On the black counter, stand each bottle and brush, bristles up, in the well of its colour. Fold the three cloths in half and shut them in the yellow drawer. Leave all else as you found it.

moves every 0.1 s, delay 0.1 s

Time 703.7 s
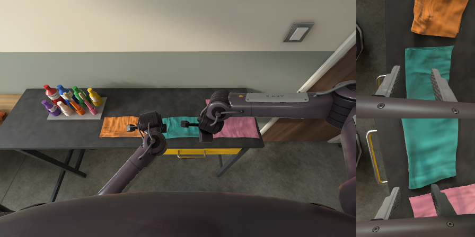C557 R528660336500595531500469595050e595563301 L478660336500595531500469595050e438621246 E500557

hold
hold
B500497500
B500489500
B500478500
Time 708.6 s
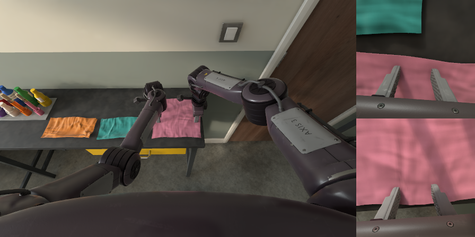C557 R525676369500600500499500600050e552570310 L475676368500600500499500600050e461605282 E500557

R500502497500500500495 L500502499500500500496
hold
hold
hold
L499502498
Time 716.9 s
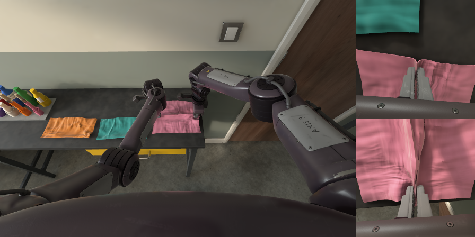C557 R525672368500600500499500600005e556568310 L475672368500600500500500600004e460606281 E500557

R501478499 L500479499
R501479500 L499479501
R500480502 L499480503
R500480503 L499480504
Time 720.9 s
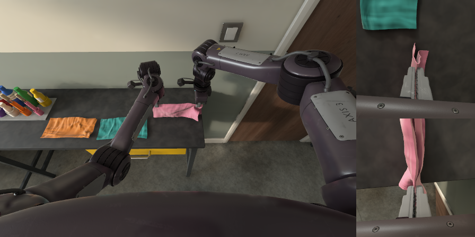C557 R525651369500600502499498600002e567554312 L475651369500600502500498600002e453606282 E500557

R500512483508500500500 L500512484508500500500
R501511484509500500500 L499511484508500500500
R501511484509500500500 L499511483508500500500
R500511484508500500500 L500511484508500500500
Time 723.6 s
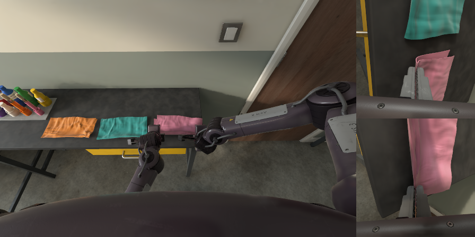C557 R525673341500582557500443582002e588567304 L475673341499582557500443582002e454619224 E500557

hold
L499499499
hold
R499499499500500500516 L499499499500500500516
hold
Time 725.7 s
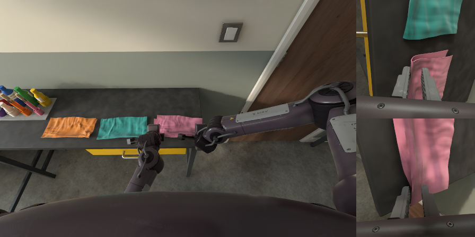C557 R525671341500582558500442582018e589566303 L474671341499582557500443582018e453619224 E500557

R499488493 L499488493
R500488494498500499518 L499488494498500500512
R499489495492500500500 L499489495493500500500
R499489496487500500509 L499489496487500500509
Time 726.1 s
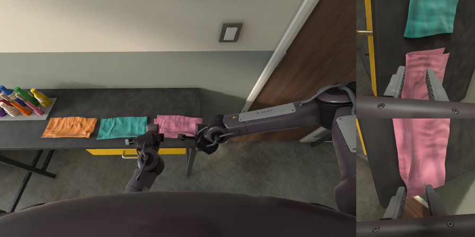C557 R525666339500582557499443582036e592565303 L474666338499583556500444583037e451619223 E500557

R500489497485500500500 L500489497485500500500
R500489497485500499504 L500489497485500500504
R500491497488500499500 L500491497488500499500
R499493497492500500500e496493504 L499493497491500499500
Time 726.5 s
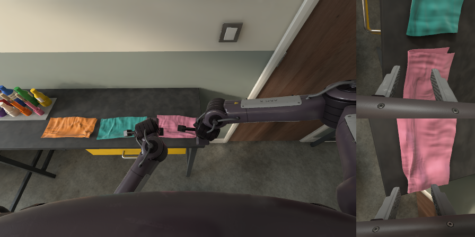C557 R525662337500592538499462592050e592563302 L475662337499592539500461592050e444621238 E500557

L499496497495500500500
R500498498499500500500
hold
hold
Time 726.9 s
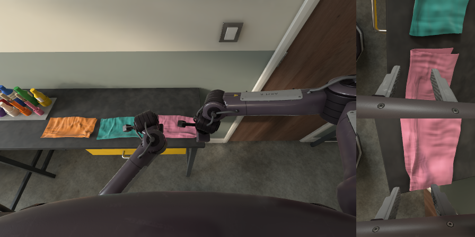C557 R525660337500595531499469595050e592561303 L475660336500595531500469595050e439621246 E500557

B499500500
B492504500
R499499499 B478510501
B464516501
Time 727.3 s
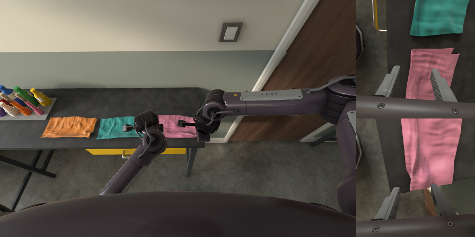C557 R525660336500595531499469595050e591561302 L474660336500595531500469595050e439621245 E500557

B455520502
B453522502
B457520502
B467515501
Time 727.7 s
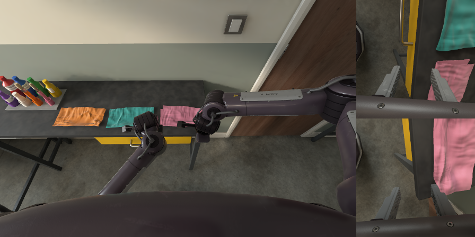C557 R525659336500595531499469595050e592561304 L474660336500595531500469595050e439621246 E500557

B482508501
hold
hold
hold
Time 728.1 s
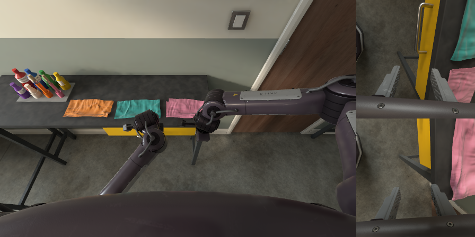C557 R526660338500595531499469595050e593561306 L475660338500595531499469595050e441621248 E500557

hold
hold
hold
hold
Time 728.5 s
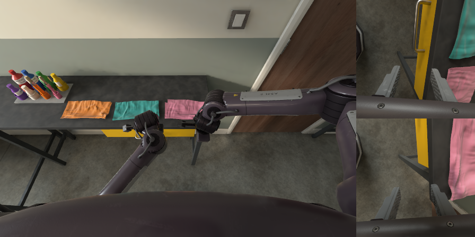C557 R525660336500595531499469595050e592561303 L475660336500595531500469595050e439621245 E500557

hold
hold
hold
L495508501504500500497
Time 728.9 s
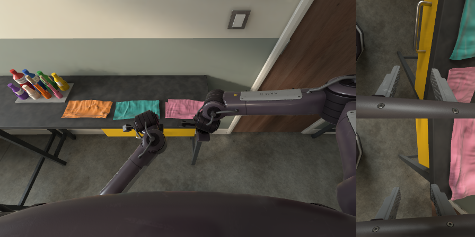C557 R525660337500595531499469595050e592561303 L474660336500595531499469595050e439621246 E500557

L488519503508500500490
L481530503511500500500e549496451
L476538506514500501484e533492456
L473543507516500501500e509494468
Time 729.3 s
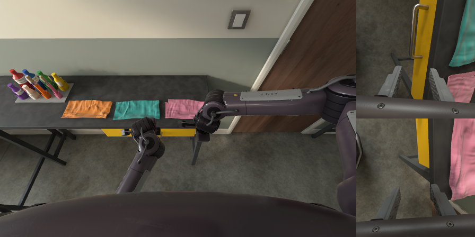C557 R525660337500595531499469595050e592561303 L470667338500592540500460592040e453620232 E500557

L473544508516501500496e497496480
L476541508515501499500
L481534508512500499500
L488523507508500499500
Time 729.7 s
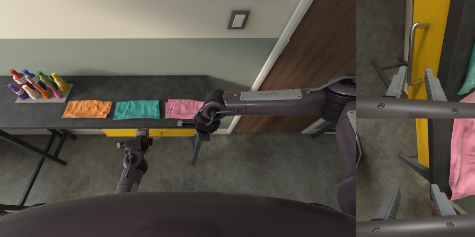C557 R525660337500595531499469595050e592561304 L459686342500581559501441581030e455619223 E500557

L496512506
L500505503
L500501501
hold
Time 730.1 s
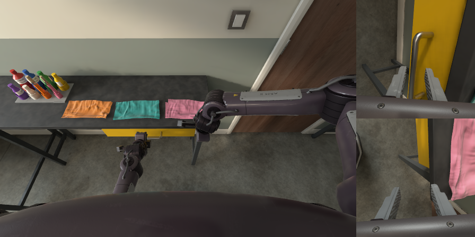C557 R525660337500595531499469595050e592561303 L456693345500577564500436577030e453619225 E500557

hold
L499502501
L499505503
L500507505
L500509506
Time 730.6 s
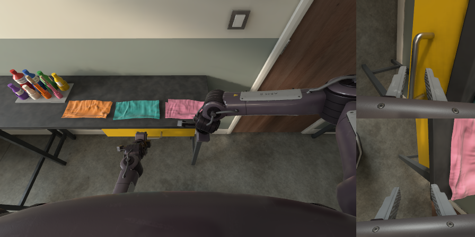C557 R525660337500595531499469595050e592561304 L456695346500576564500436576030e453620226 E500557

L500509508
L500509507
L500507505
L499505503
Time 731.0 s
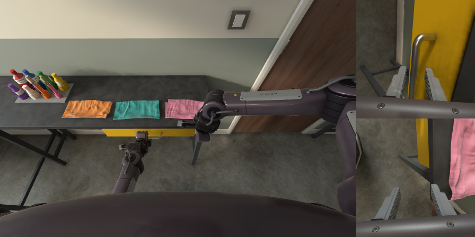C557 R525660337500595531499469595050e592561303 L456699349500577564500436577030e452620231 E500557

hold
L500500500
L500500499500500500470
hold
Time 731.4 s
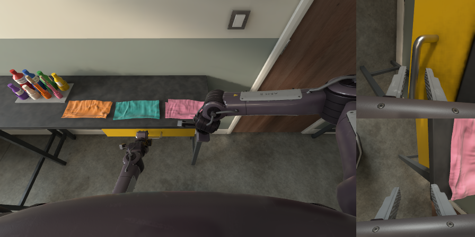C557 R525660337500595531499469595050e592561303 L456700351500576564500436576030e452621233 E500557

hold
hold
hold
L500498500
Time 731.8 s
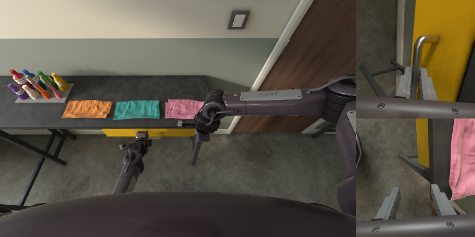C557 R525660337500595531499469595050e592561303 L456701350500577564500436577012e452621233 E500557

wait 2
L500498497
L500498494
L500498488
L500498483
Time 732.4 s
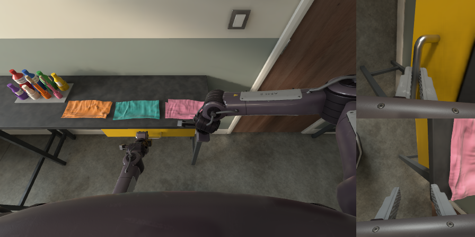C557 R525660336500595531499469595050e592561303 L456701349500576564500436576012e452620231 E500557

L500498479
L500498474e503497484
L501499474
L500499480
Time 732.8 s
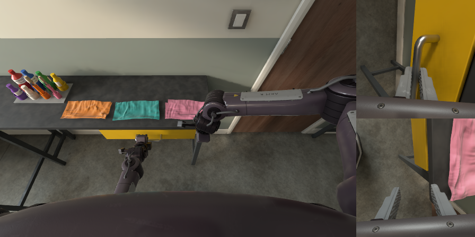C557 R525660336500595531499469595050e592561302 L456700343500576565500435576012e453620225 E500557

hold
hold
hold
hold
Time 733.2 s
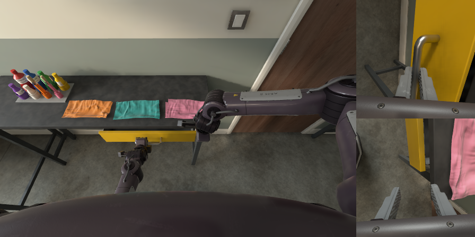C557 R525660337500595531499469595050e592561304 L456701342501576564500436576012e453619225 E500557

hold
hold
L500499493
L500499486
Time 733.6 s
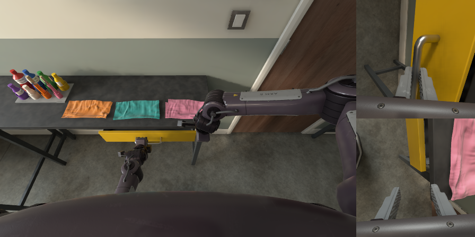C557 R525660337500595531499469595050e592561304 L456701342500576564500436576012e453619224 E500557

L500499477
L500499471
L500499469
L500499470e502493478
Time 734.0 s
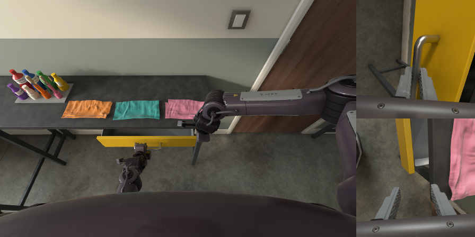C557 R525660337500595531499469595050e592561303 L456701333500576564500436576012e452617216 E500557

L500499471e502492479
L500499471e500491479
L500499470e499490480
L500499470e500489480
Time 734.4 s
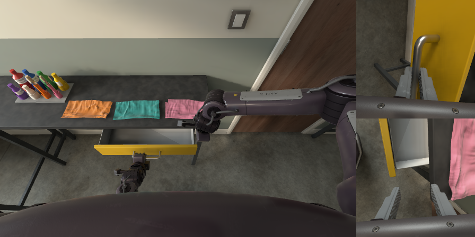C557 R525660337500595531499469595050e592561303 L456700319500576565500435576012e453613206 E500557

L499499470
L499499470
L499499470
L499499472
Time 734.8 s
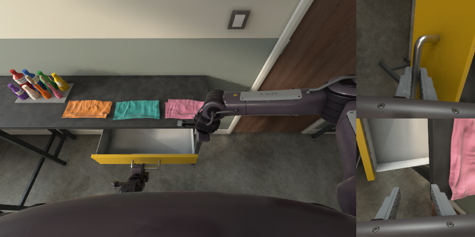C557 R525660337500595531499469595050e592561303 L456701307500576565500435576012e452608197 E500557

L499499477
L499499484
L499499491
hold
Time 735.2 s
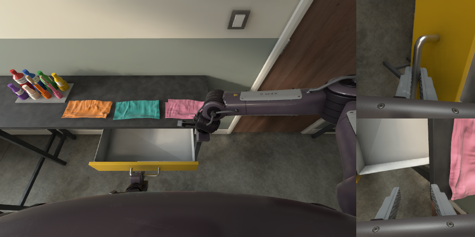C557 R525660337500595531499469595050e592561304 L456701299500576565500435576012e451604192 E500557

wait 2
L499499498
L499499496
L499499493
L499499491
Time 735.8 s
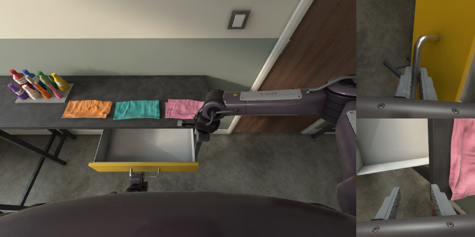C557 R525660337500595531499469595050e592561304 L456701298501576565500435576012e451603191 E500557

L499499492
L499499494
hold
hold
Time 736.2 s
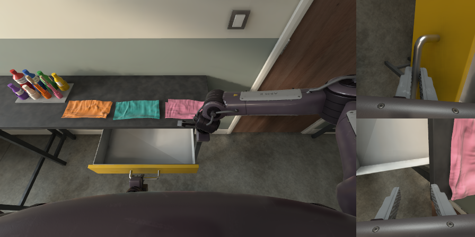C557 R525660337500595531499469595050e592561304 L456701295501576565500435576012e451602189 E500557

hold
L499499497
L499499496
L499499494
L499499492e504497497
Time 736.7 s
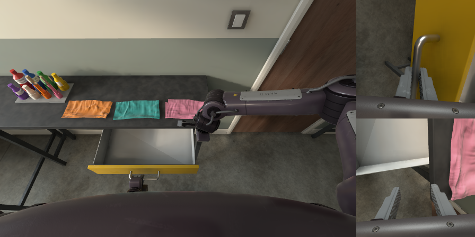C557 R525660337500595531499469595050e592561304 L456701295501576565500435576012e451602189 E500557

L499499492
L499499494
hold
hold
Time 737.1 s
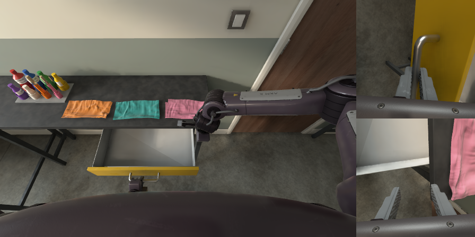C557 R525660337500595531499469595050e592561304 L456700293501576565500435576012e452600188 E500557

hold
L499499497
L499499496
L499499494
L499499492
L499499492
